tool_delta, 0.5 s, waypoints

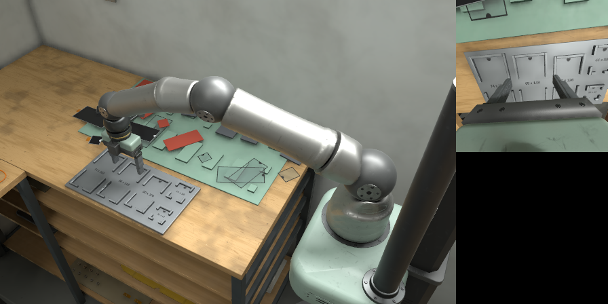R -319 925 934, 0 100 0, 87 0 -50, 87. Base. Camera 990, -1 69 73, 100 1 0

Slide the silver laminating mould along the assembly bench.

R499499534500500500500 B500500500
